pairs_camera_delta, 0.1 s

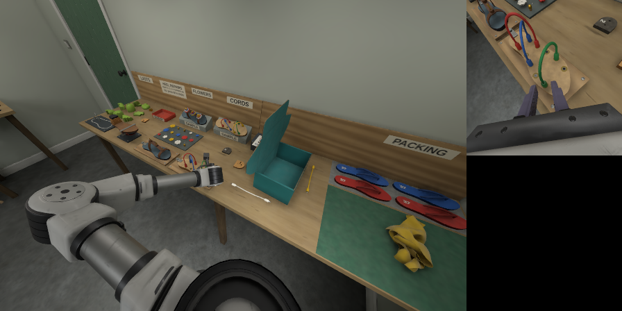R -144 104 770, -33 14 93, 87 -33 36, 27. Base. Camera 663, 0 -74 -67

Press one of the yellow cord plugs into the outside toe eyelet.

position x=+12 y=-31 z=-48 rotation rx=+0.5 ry=-0.1 rz=-2.1
